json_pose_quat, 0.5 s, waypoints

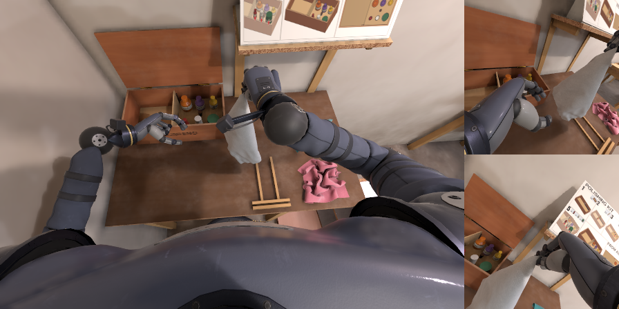R 464 -85 382, 47 3 -88, 88 7 47, 0, tips 16 45 125, 25 50 126, 6 50 125, -10 42 56, -22 41 51. L 438 130 247, -17 -77 -62, -98 21 0, 41, tips 15 -19 124, 24 -75 126, 6 -75 125, -10 -40 66, -21 -39 59. Base. Head -6 66. Camera 110 -6 782, 41 -4 -91, -10 -100 0
{"right": {"position": [0.464, -0.085, 0.382], "rotation": [0.167, 0.657, 0.713, 0.178], "gripper": 0.000, "thumb": [0.016, 0.045, 0.125], "index": [0.025, 0.050, 0.126], "middle": [0.006, 0.050, 0.125], "ring": [-0.010, 0.042, 0.056], "little": [-0.022, 0.041, 0.051]}, "left": {"position": [0.438, 0.130, 0.247], "rotation": [0.342, 0.564, -0.700, 0.273], "gripper": 0.041, "thumb": [0.015, -0.019, 0.124], "index": [0.024, -0.075, 0.126], "middle": [0.006, -0.075, 0.125], "ring": [-0.010, -0.040, 0.066], "little": [-0.021, -0.039, 0.059]}, "base": [0.000, 0.000, 0.000], "head": [-0.100, 1.149]}

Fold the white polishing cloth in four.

{"right": {"thumb": [0.022, 0.093, 0.094], "index": [0.016, 0.026, 0.113], "middle": [0.004, 0.029, 0.110], "ring": [-0.010, 0.043, 0.056], "little": [-0.021, 0.041, 0.051]}, "left": {"index": [0.023, -0.075, 0.126]}}
